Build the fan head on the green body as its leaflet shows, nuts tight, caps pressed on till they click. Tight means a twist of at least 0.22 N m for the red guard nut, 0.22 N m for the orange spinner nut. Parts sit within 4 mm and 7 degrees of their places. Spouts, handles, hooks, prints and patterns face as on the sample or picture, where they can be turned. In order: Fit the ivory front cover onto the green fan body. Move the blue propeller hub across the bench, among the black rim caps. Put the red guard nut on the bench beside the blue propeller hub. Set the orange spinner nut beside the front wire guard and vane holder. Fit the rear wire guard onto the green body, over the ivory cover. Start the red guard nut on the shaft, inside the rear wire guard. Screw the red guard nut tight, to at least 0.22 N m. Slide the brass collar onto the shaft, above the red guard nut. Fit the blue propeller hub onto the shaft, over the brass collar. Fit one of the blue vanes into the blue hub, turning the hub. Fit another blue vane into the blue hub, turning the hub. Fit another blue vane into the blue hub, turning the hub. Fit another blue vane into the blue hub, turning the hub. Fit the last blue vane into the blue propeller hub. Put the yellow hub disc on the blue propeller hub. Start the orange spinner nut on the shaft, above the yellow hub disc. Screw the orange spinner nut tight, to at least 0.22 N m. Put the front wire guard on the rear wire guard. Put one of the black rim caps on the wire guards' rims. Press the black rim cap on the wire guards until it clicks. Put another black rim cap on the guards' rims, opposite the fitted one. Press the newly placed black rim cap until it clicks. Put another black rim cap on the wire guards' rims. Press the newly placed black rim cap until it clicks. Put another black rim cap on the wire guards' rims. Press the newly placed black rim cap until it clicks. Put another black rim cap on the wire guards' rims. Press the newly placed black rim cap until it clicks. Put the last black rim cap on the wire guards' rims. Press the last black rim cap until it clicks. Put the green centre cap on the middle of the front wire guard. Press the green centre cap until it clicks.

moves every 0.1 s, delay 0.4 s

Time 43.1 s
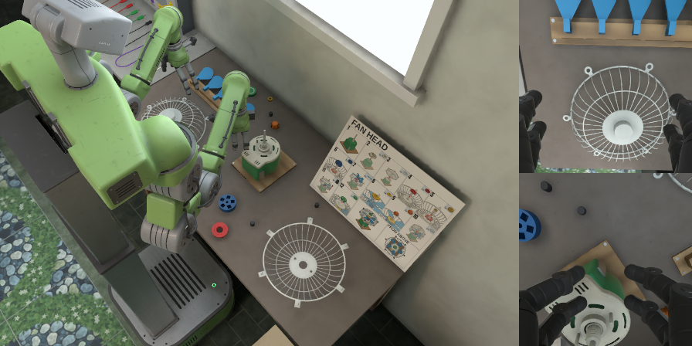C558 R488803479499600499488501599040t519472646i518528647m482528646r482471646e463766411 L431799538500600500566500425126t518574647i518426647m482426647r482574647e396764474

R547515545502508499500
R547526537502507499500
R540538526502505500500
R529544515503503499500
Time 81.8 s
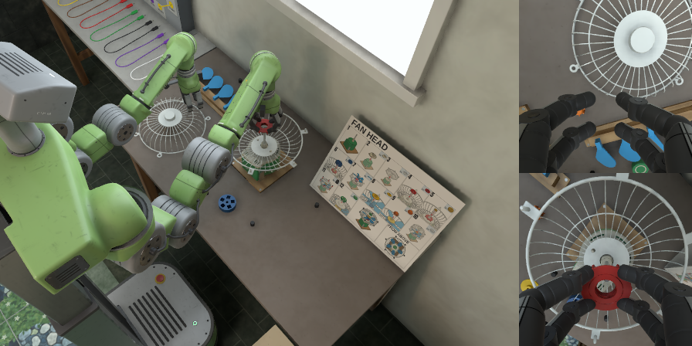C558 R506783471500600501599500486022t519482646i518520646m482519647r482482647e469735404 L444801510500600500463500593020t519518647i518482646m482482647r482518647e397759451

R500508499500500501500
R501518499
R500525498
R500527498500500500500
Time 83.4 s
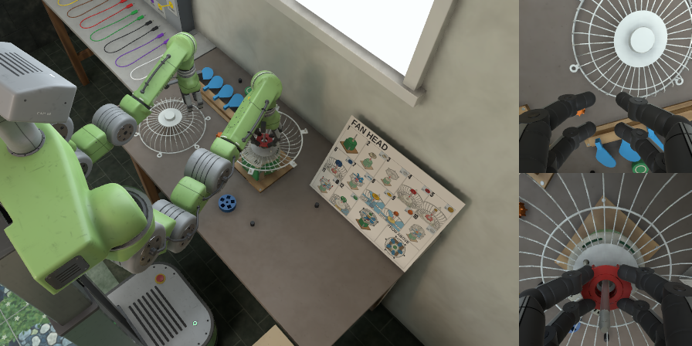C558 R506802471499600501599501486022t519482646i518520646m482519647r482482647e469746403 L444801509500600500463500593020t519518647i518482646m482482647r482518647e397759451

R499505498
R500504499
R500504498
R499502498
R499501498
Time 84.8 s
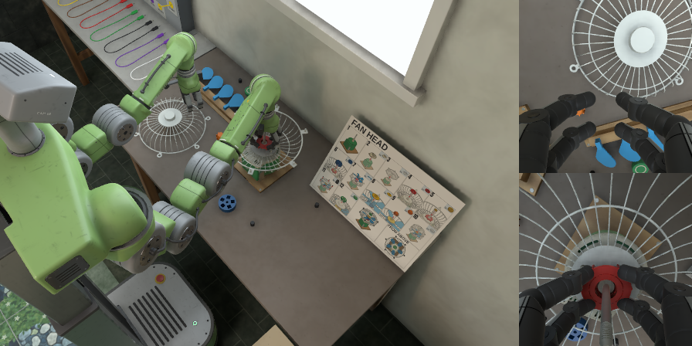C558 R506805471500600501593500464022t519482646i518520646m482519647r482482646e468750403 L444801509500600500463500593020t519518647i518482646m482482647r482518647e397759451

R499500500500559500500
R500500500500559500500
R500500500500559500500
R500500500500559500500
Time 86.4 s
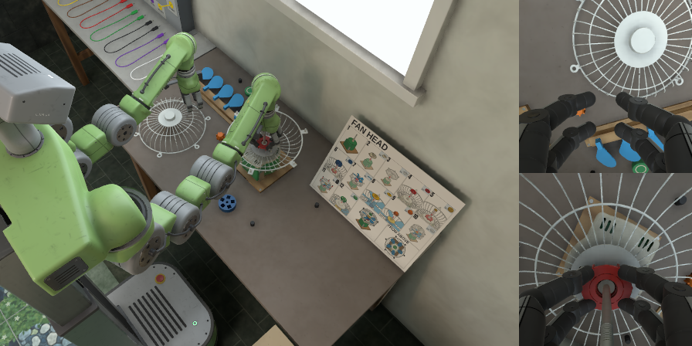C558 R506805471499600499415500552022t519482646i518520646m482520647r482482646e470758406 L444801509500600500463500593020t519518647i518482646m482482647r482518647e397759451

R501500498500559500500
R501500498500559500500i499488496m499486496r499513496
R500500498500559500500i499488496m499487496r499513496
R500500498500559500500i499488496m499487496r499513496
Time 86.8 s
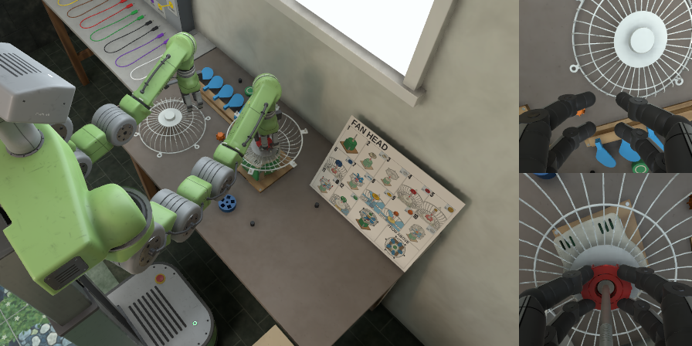C558 R506805471498600499482500598022t518481647i518519646m482519646r482482646e470759405 L444801509500600500463500593020t519518647i518482646m482482647r482518647e397759451

R500500498500556500500i499488496m499487496r499513496
R500500498500542500500i499488496m499487496r499513496
R500500498500525500500t501509496i499488496m499487495r499513495
R500500498500511500500i499488496m499487495r499513495
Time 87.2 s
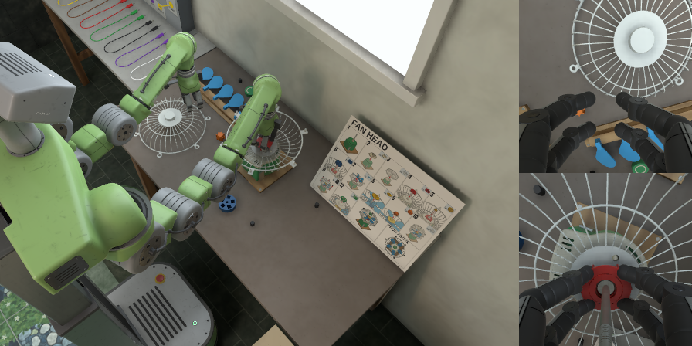C558 R506806471498600501561501579022t518481647i518519646m482519646r482482647e470761405 L444801509500600500463500593020t519518647i518482646m482482647r482518647e397759451

Ri499488496m499487496r499513496
Rt500509497i499488496m499487496r499513496
Ri499488496m499487496r499513496
R500498498t500507498i499491497m499490497r499510497
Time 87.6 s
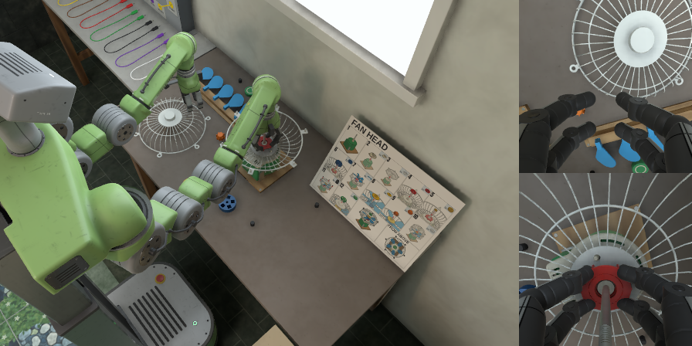C558 R506806471499600501592501538022t519481646i518520646m482519646r482482646e470762405 L444801509500600500463500593020t519518647i518482646m482482647r482518647e397759451

R500492498500498500500t500502499i500497499m500497499r500504499
R500487498500495500500t500499500i500501500m500501500r500499500
R500485498501489499500m500501500
R500489497501482500500t500498500i500502500m500502500r500499500
R500496497500467500500t500494500i500506500m500506500r500493500
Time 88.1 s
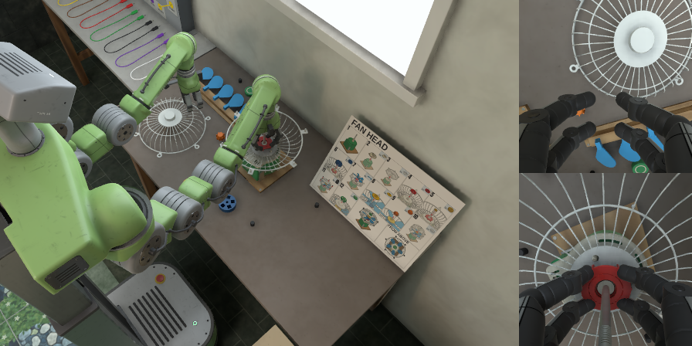C558 R506805471499600501593501538023t519481646i518520646m482519646r482481647e470761405 L444801510500600500463500593020t519518647i518482646m482482647r482518647e397759451

R502498498500453500500i500505500
R503500498499446500500t500496500
R505499499500444499500m500502500
R506498500500444499500
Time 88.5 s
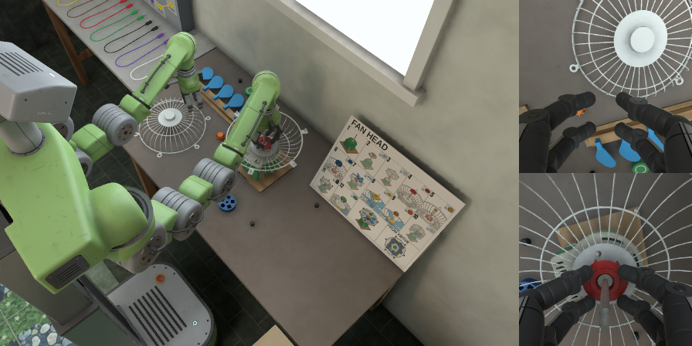C558 R506801471499600501584501555026t519479646i518521646m482521647r482480647e470760405 L444801509500600500463500593020t519518647i518482646m482482647r482518647e397759451

R505499501500444499500
R503499504500444500500
R502499506501445500500
R499499506501445500500
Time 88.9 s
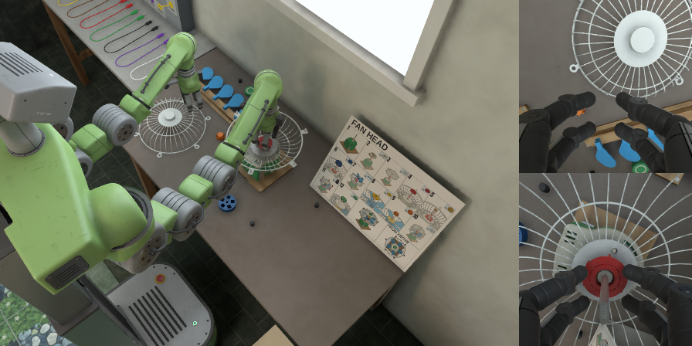C558 R508801471499600500522500597035t519474646i518526646m482526646r482474647e471757406 L444801510500600500463500593020t519518647i518482646m482482647r482518647e397759451

R496499506501444500500
R494499504500444500500
R492498502500444500500
R491499500500445500500
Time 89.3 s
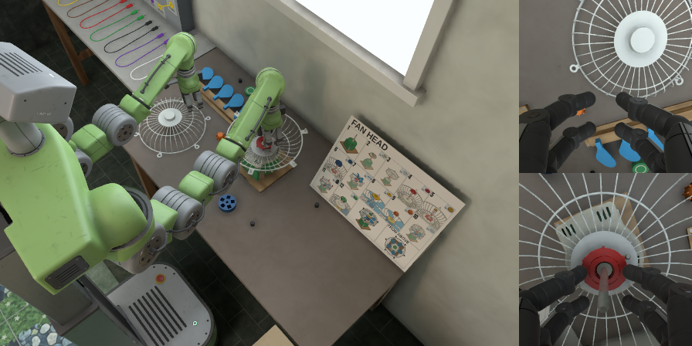C558 R510801473500600500447500585035t519474646i518526646m482526646r482474647e472753408 L444801509500600500463500593020t519518647i518482646m482482647r482518647e397759451

R491499498501445500500
R492499497501445500500
R492500495500444500500
R492499494500444500500
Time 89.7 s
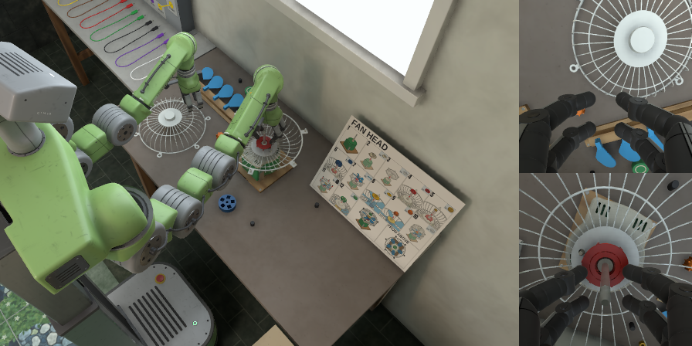C558 R507801476500600499402500521035t519474646i518526646m482526646r482474647e470751409 L444801510500600500463500593020t519518647i518482646m482482647r482518647e397759451

R493499492500444500500
R495499491500444500500
R496499490500444500500
R497499490500444500500
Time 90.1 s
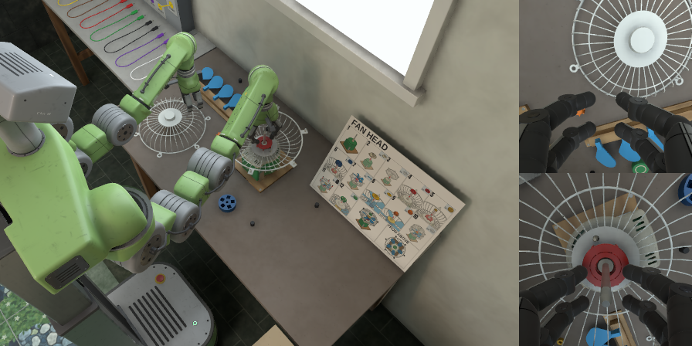C558 R504801475500600500416500446035t519474646i518526646m482526646r482474647e468751407 L444801509500600500463500593020t519518647i518482646m482482647r482518647e397759451

R499500490500445500500
R501499490500445500500
R503499491500444501500
R504499491500444501500
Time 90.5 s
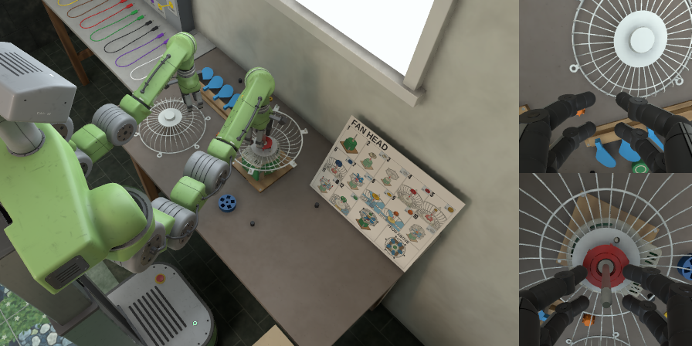C558 R502801472500600500480500402035t519474646i518526646m482526646r482474647e466751404 L444801509500600500463500593020t519518647i518482646m482482647r482518647e397759451

R506500492500444500500
R507499493500444500500
R507499495500448500500
R504503496500465500500
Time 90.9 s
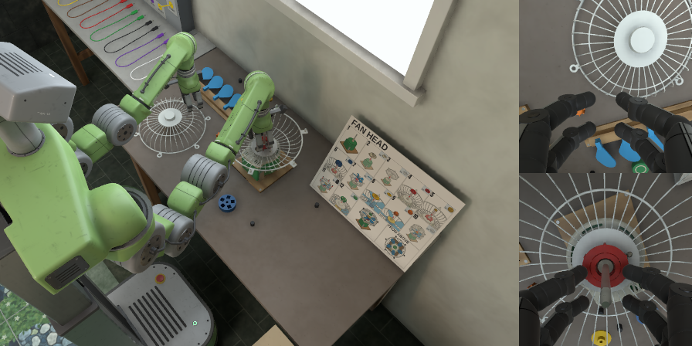C558 R502801469500600500556500417035t519474646i518526646m482526646r482474647e466749401 L444801509500600500463500593020t519518647i518482646m482482647r482518647e397759451

R501507498500483500500
R500509498500497500500
R500508499501503500500
R499505498
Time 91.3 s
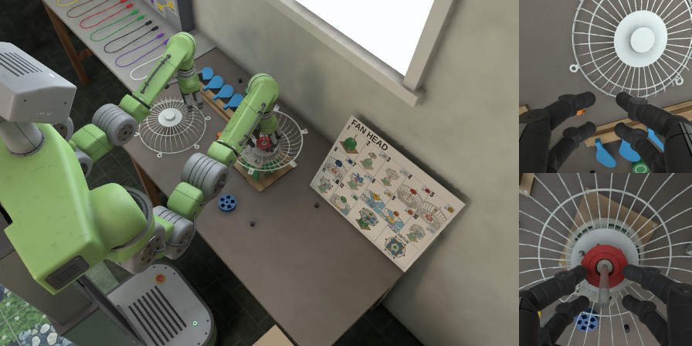C558 R505801467500600499597500477035t519474646i518526646m482526646r482474647e467746400 L444801509500600500463500593020t519518647i518482646m482482647r482518647e397759451

hold
hold
R500499499
hold
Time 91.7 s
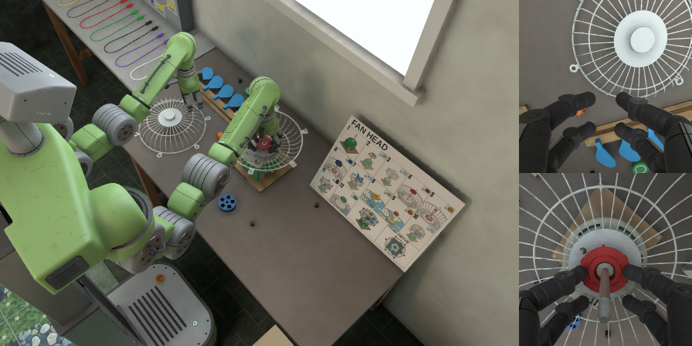C558 R505805467500600500598500482035t519474646i518526646m482526646r482474647e467748399 L444801509500600500463500593020t519518647i518482646m482482647r482518647e397759451

hold
R498499499500512500500t500502500i500498500m500498500r500503500
R496499499500525500500i500496500m500496500r500505499
R494499501500540500500t500506499i500491498m500491498r500510497
R493500503500552500500t500509498i500489497m500489497r500512497
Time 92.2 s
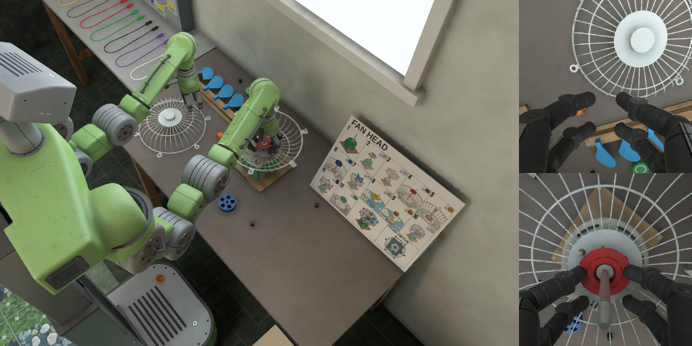C558 R505805467500600500598500481036t519474646i518526646m482526646r482474647e467748399 L444801509500600500463500593020t519518647i518482646m482482647r482518647e397759451

R493500505500558500500t500507498i500491498m500493498r500507498
R494499506500559500500t500506498r500502499
R496499506500559500500t500504498i500493498m500501500r500498500
R498499507500559500500t500503499i500494498m500503501r500496501
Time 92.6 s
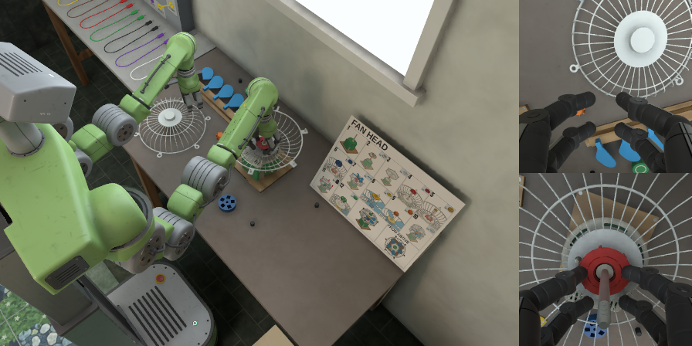C558 R503805468500600500576500435032t518476646i518524646m482518645r482483645e466751400 L444801509500600500463500593020t519518647i518482646m482482647r482518647e397759451

R500500507500559500500t500503499i500495498m500504501r500496501
R502499507500559500500i500495499
R504499507500559500500t500505499i500492498m500499500r500501500
R505499506500559499500t500507498i500490497m500495498r500505499
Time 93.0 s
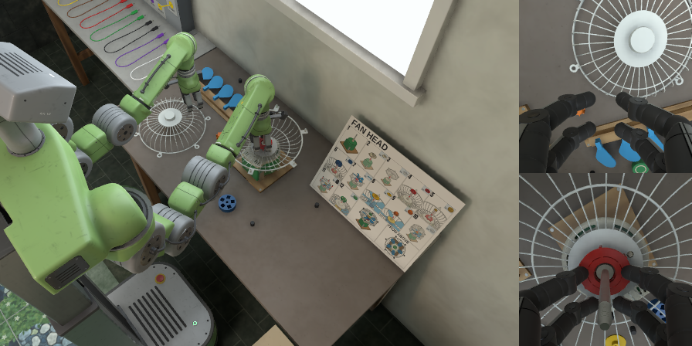C558 R502805471500600500503500400032t518476646i518524646m482516644r482484644e466753403 L444801510500600500463500593020t519518647i518482646m482482647r482518647e397759451

R507499504500559499500i500488496m500494498r500506498
R508499503500559499500i500490497m500497499r500503499
R508499501501559500500t500504499i500492498m500502501r500499501
R509499499501560500500t500502500i500494499m500505502r500496502
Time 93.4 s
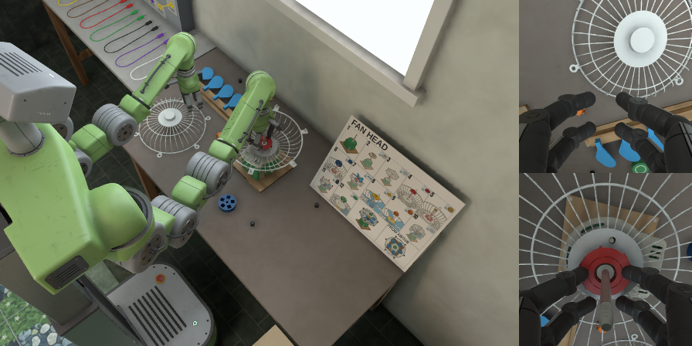C558 R503805474500600499428499431032t518476646i518524646m482517644r482483644e468753406 L444801509500600500463500593020t519518647i518482646m482482647r482518647e397759451

R509499497500559500500t500501500i500496499m500506502r500494502
R508499495500559500500t500501500i500497499m500505501r500495501
R507499493500559499500i500497500m500504501r500495501
R506500492500559499500i500497499r500497500
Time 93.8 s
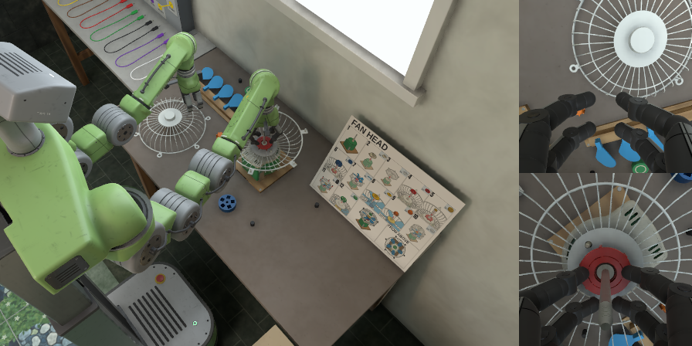C558 R507806475500600500400500508032t518476646i518524646m482516644r482485644e470753408 L444801509500600500463500593020t519518647i518482646m482482647r482518647e397759451

R505500491500559500500t500503499i500494499m500499500r500501500
R503499490500559500500t500504499i500492498m500496499r500504499
R501500489500559500500t500506498i499491497m500494498r500506498
R500500489500559500500i499491498
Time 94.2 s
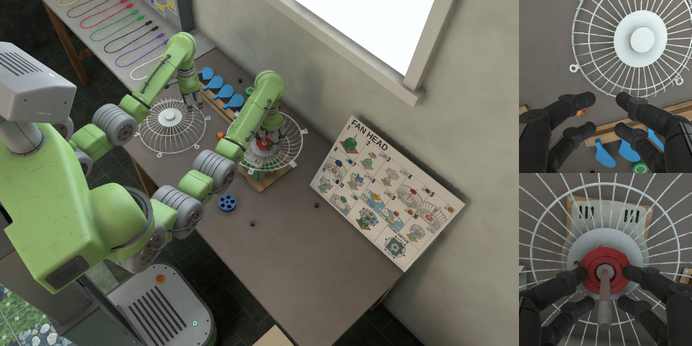C558 R510806474500600499439501579033t518475646i518525646m482521646r482479646e471755407 L444801510500600500463500593020t519518647i518482646m482482647r482518647e397759451

R498499489500559500500i499491498
R496499490500559500500i499492498r500501500
R494499491500559500500t500505499i499493499m500501501r500499501
R493499492500557500500i499494499m500502501
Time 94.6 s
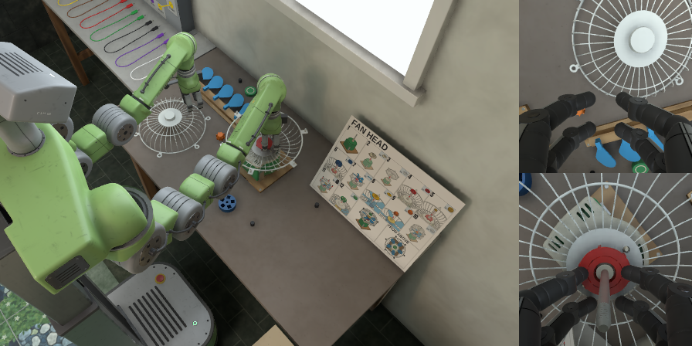C558 R511806470500600500518500598032t518476646i518524646m482516644r482484644e472758405 L444801509500600500463500593020t519518647i518482646m482482647r482518647e397759451

R494499494500545500500t500504499i499494499m500502501r500498501
R495500496500529500500i499495499m500503501r500497501
R497500498500515500500t501503500i499496499m500503501r500497501
R499499498t501502500i499497499m500503501r500497501
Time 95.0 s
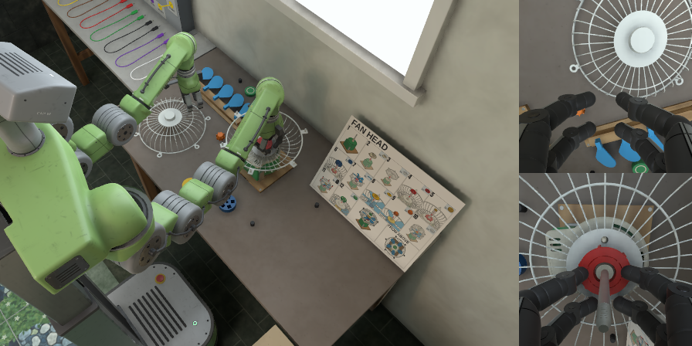C558 R509806467500600500585500553032t518476646i518524647m482516645r482484644e470763403 L444801509500600500463500593020t519518647i518482646m482482647r482518647e397759451

Ri499497500
Ri499497499m500502500r500498500
Rt500501499i499498499r500499500
R500493499500498500500t500501500i500499500m500499500
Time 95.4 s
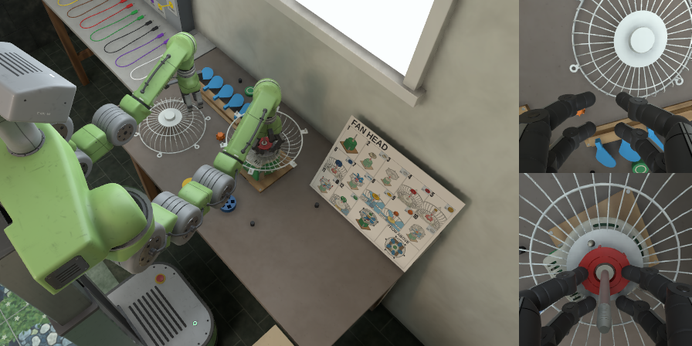C558 R507806467500600500596500528033t519475647i518524647m482519646r482481646e470764402 L444801509500600500463500593020t519518647i518482646m482482647r482518647e397759451

R500488499500495500500t500499500i500501500m500499500
R501487499500489500500t500499500i500501500m500501500
R502493499500482500500i500502500m500505500r500496500
R504496501500467500500r500495501
R505498503500452500500m500504501
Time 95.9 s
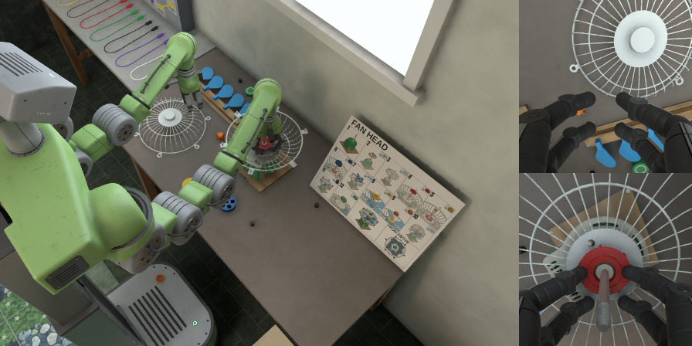C558 R508804467500600500595500530033t519475647i518524647m482520646r482480646e470763403 L444801509500600500463500593020t519518647i518482646m482482647r482518647e397759451

R505499504500445500500
R504499505500444500500
R502498506500443500500r500499500
R500499506500443500500
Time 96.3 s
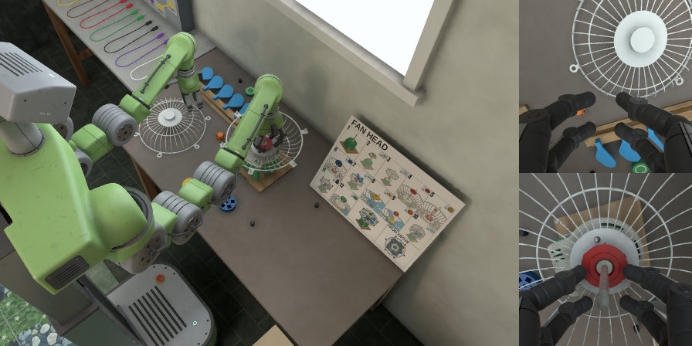C558 R509802468500600500579500561036t519474647i518526647m482524646r482476646e471760404 L444801509500600500463500593020t519518647i518482646m482482647r482518647e397759451

R499499507501444500500
R498499507501444501500
R496499506500443500500
R494499504500443500500
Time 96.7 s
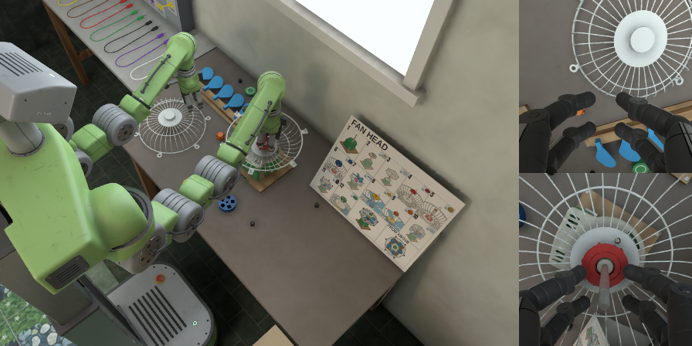C558 R511802471500600499511501599036t519474647i518526647m482526647r482475647e472756406 L444801509500600500463500593020t519518647i518482646m482482647r482518647e397759451

R493499503500444500500
R492499502500444500500
R491499501500443500500
R490499499500443500500
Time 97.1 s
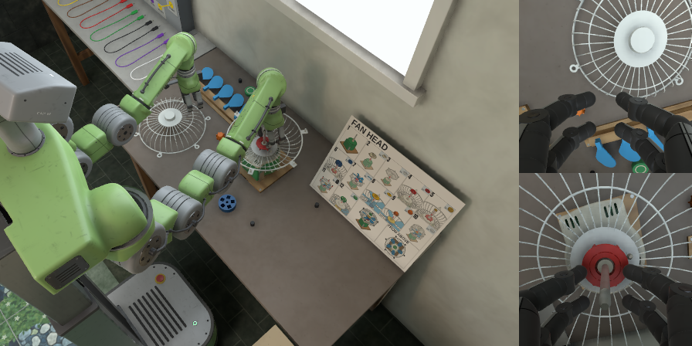C558 R510802474500600499436501577036t519474647i518526647m482526647r482474647e471752408 L444801509500600500463500593020t519518647i518482646m482482647r482518647e397759451

R491499497501443501500
R492499496500444501500
R492499494500443500500
R493499493500443500500
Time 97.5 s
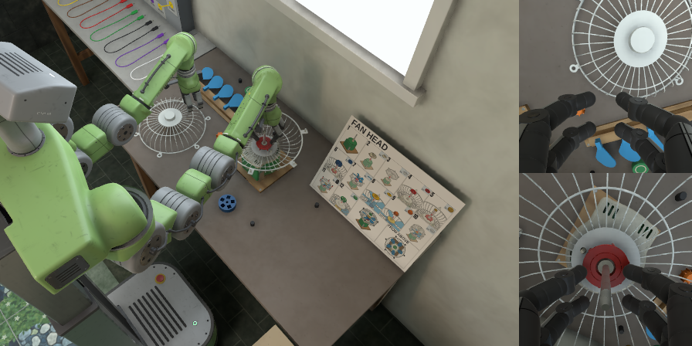C558 R506802475500600499400500507036t519474647i518526647m482526647r482474647e469751408 L444801509500600500463500593020t519518647i518482646m482482647r482518647e397759451

R494500491500443500500
R495499491500444500500
R497499490500443500500
R499499490500443501500
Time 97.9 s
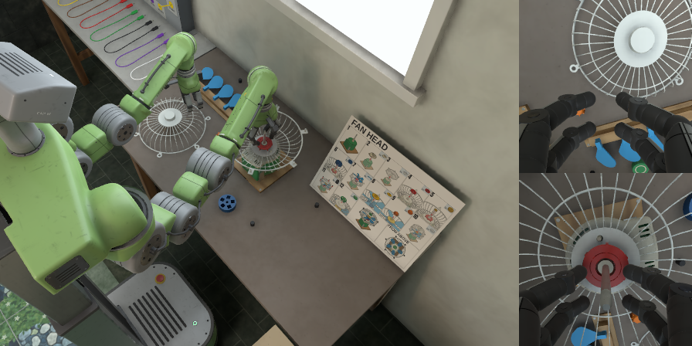C558 R503802474500600499426500433036t519474647i518526647m482526647r482474647e467751406 L444801509500600500463500593020t519518647i518482646m482482647r482518647e397759451

R501499489500443501500
R503499490500444500500
R504499491500444500500
R505500492500447500500
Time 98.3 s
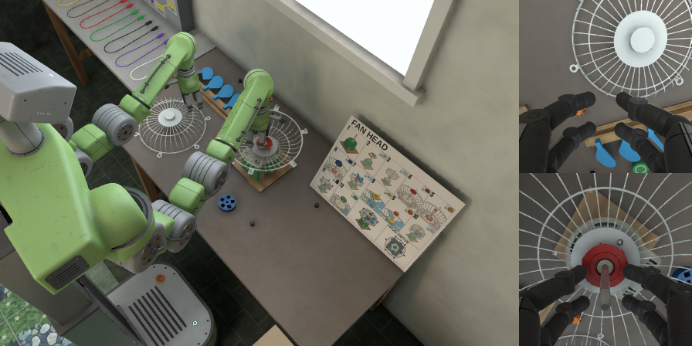C558 R502802471500600500497500400036t519474647i518526647m482526647r482474647e466750403 L444801509500600500463500593020t519518647i518482646m482482647r482518647e397759451

R504503494500463500500
R502507496500483500500
R499509498500497500500
R499509499500502500500
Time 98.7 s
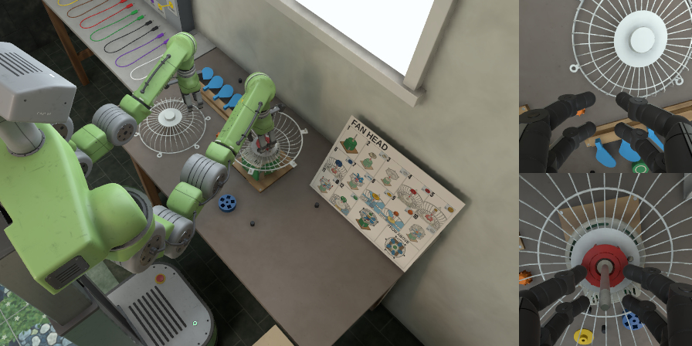C558 R503802468500600499569500428036t519474647i518526647m482526647r482474647e466748400 L444801509500600500463500593020t519518647i518482646m482482647r482518647e397759451

R499505499500503500500
hold
hold
hold
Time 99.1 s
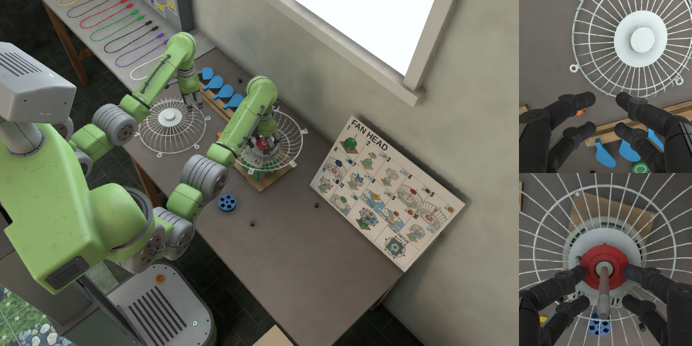C558 R504805467500600499584500446036t519474647i518526647m482526647r482474647e466749400 L444801509500600500463500593020t519518647i518482646m482482647r482518647e397759451

R498499499501512500500t500502499i500498499m500497499r500502499
R497500500501525500500t500506499i500492498m500492498r500508498
R495500503501540500500t500501500i500499500m500498500r500502500
R495499505500551500500t500505499i500494499m500494499r500506499
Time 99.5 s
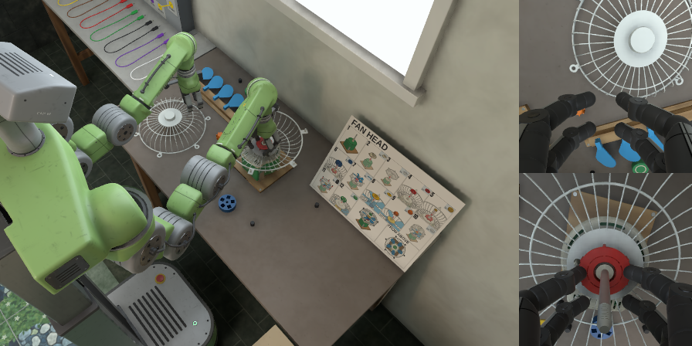C558 R504806467500600499583500444036t519474647i518526647m482526647r482474647e466749400 L444801509500600500463500593020t519518647i518482646m482482647r482518647e397759451

R496500507500558500500t500509497i500488497m500490497r500510497
R498500507500559500500t500511497i500485496m500488496r500512496
R500499507500559500500i500487497r500508498
R502499507500559500500t500507499i500491498m500500501r500500501
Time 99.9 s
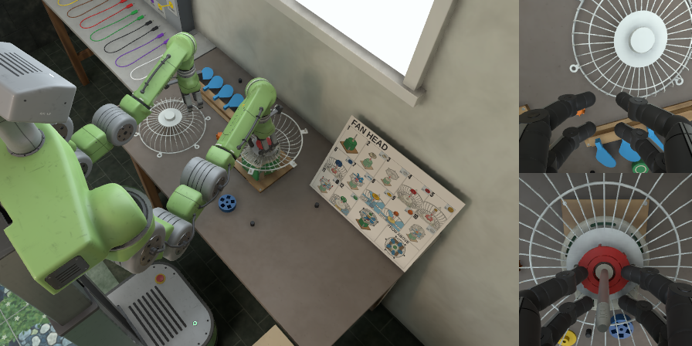C558 R502806468500600500554500416033t519475646i518524646m482521646r482478646e465752401 L444801509500600500463500593020t519518647i518482646m482482647r482518647e397759451

R504500506500560500500t500506499i500494499m500505502r500495502
R506500505501559500500t500504499i500495499m500507502r500493502
R507500503501559500500i500496499m500506502r500494502
R508500502500559500500t500503499i500497499m500505501r500495501
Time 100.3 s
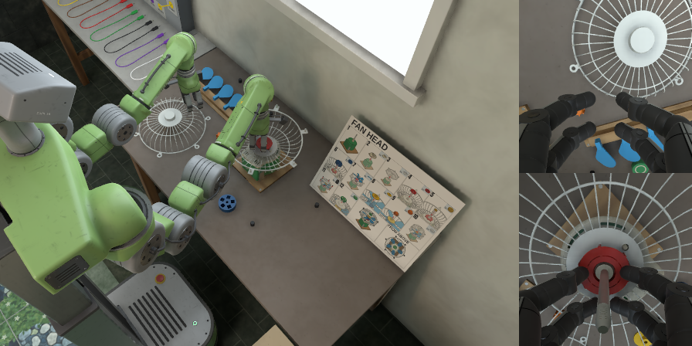C558 R502806472500600500474500404031t519476646i518523646m482510642r482489643e466753404 L444801510500600500463500593020t519518647i518482646m482482647r482518647e397759451

R509500500500560500500
R509500498500560500500t500502500i500498500m500503501r500497501
R509500496500559500500
R508500494500559500500
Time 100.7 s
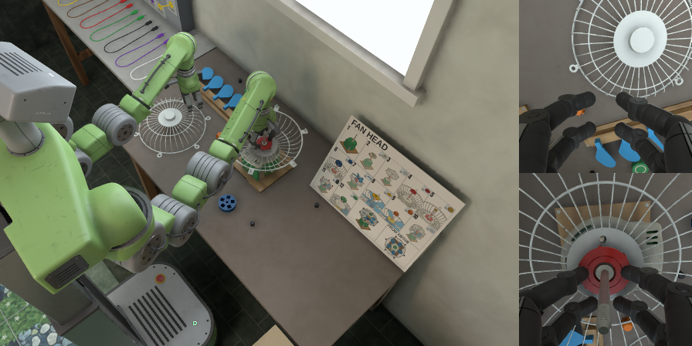C558 R504806475500600500411500455032t518476647i518523647m482517645r482482645e468753407 L444801510500600500463500593020t519518647i518482646m482482647r482518647e397759451

R507499493501559500500m500501500r500499500
R506499491501559500500i499497499
R504500490500559500500r500499500
R503500489500559500500
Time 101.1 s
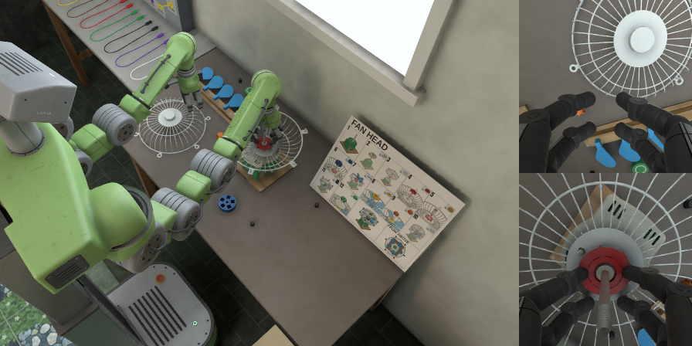C558 R508806475500600500407500536033t518476647i518525647m482520646r482479646e471754408 L444801510500600500463500593020t519518647i518482646m482482647r482518647e397759451

R501499489500559501500i499497499
R499499489500560501500
R497499490500559500500
R496499490500559500500
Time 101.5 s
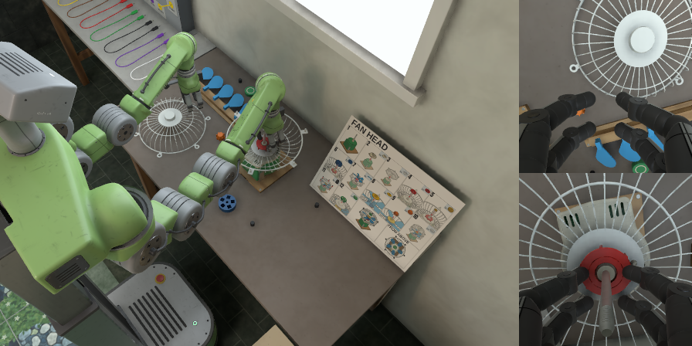C558 R510806472500600500465500594033t518476647i518525647m482521646r482478646e471757406 L444801509500600500463500593020t519518647i518482646m482482647r482518647e397759451

R494499491500559500500t500501499
R493499492500557500500
R494499494500547500500
R495498496500535500500
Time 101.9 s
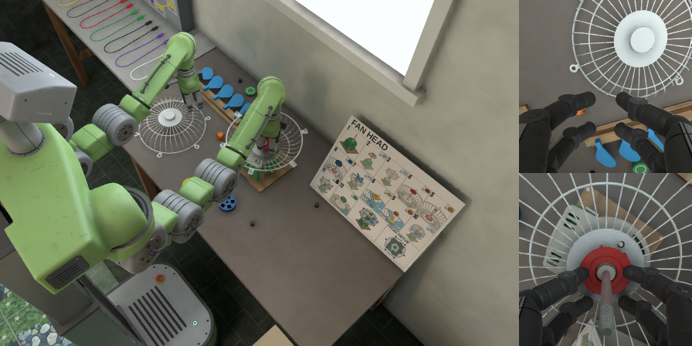C558 R510806469500600500546500589033t518476647i518525647m482521646r482478646e471761403 L444801509500600500463500593020t519518647i518482646m482482647r482518647e397759451

R497498497500519500500i499495499m500499500r500501500
R499499497500507500500t501503499i499493498m500497499r500503499
Rt501504499i499492498m500496499r500504499
Ri499494498m500498499r500502499
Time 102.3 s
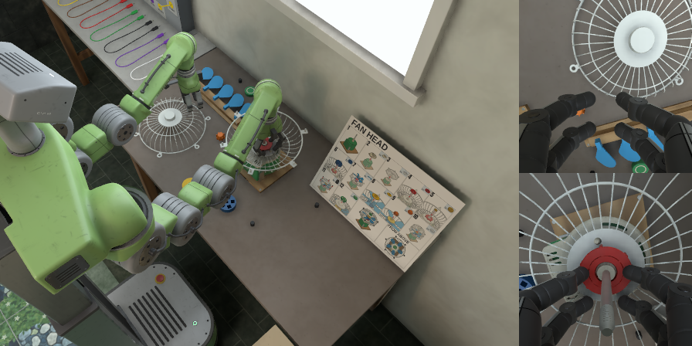C558 R508806467500600500594500535033t518476646i518525647m482521646r482478646e469765402 L444801510500600500463500593020t519518647i518482646m482482647r482518647e397759451

R499497498t500502500i499496499
R500493498500498500500t500501500i500499500m500501500r500499500
R500488498500495500500t500499500i500501500m500502501r500498501
R501488499500489500500t500498500i500501500m500503501r500497501
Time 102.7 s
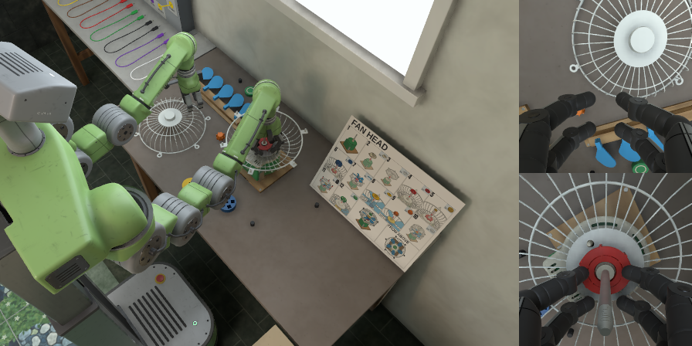C558 R507806466500600500597500524032t519476646i518524646m482518645r482481645e469765402 L444801510500600500463500593020t519518647i518482646m482482647r482518647e397759451

R502493499500481500500m500506501r500495501
R504497501500466500500r500495501
R506498503500453500500m500504500
R506499505500446500500m500503500
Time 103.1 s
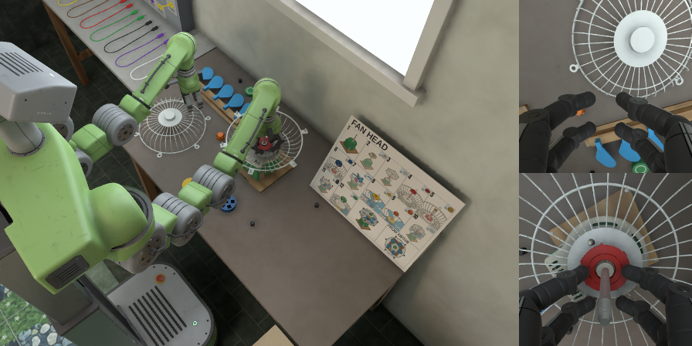C558 R507803466500600500596500529033t519476646i518525647m482519646r482480646e470763403 L444801509500600500463500593020t519518647i518482646m482482647r482518647e397759451

R504499505501444500500
R502499506501443500500r500499500
R501499506500443500500
R499498507500443500500
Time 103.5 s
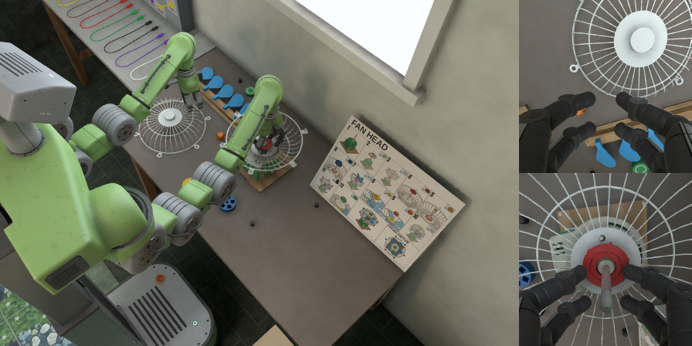C558 R509803468500600500568500573035t519474647i518526647m482524646r482475647e471760404 L444801509500600500463500593020t519518647i518482646m482482647r482518647e397759451

R497499507500443500500
R496499506501444500500
R495499505501444500500
R493499503501443500500
